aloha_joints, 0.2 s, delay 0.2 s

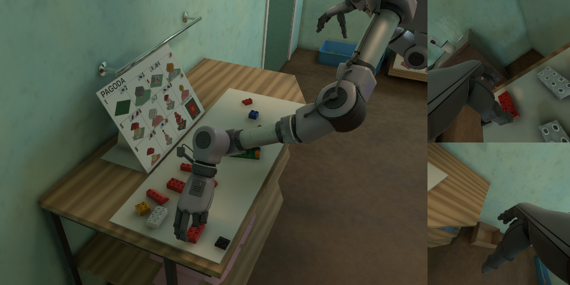R joints -6 6 135 0 -91 0, 401 -301 992, 1 -10 -100, 100 1 1, 96, tips 15 -12 123, 26 105 124, 5 106 125, -16 106 122, -40 102 103. L joints -13 50 67 16 -68 106, 247 757 821, 0 0 -100, 31 -95 0, 79, tips 15 0 124, 25 -94 125, 5 -94 125, -11 -40 66, -27 -38 59. Torso joints 534. Base. Camera -243 1245 1583, 52 -62 -59, -77 -64 0
[-0.227, 0.869, 1.169, 0.277, -1.184, 1.849, 0.83, 0.015, 0.000, 0.124, 0.025, -0.094, 0.125, 0.005, -0.094, 0.125, -0.011, -0.040, 0.066, -0.027, -0.038, 0.059, -0.105, 0.101, 2.352, 0.001, -1.591, 0.002, 1.00, 0.015, -0.012, 0.123, 0.026, 0.105, 0.124, 0.005, 0.106, 0.125, -0.016, 0.106, 0.122, -0.040, 0.102, 0.103, 0.534, 0.000, 0.000, 0.000]

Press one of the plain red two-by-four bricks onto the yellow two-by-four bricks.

[-0.228, 0.870, 1.169, 0.277, -1.182, 1.850, 0.82, 0.015, 0.001, 0.124, 0.024, -0.094, 0.125, 0.005, -0.094, 0.125, -0.012, -0.040, 0.066, -0.027, -0.038, 0.059, -0.105, 0.098, 2.351, 0.000, -1.593, 0.001, 1.00, 0.015, -0.012, 0.123, 0.026, 0.105, 0.124, 0.005, 0.106, 0.125, -0.016, 0.106, 0.122, -0.040, 0.102, 0.103, 0.534, 0.000, 0.001, -0.003]
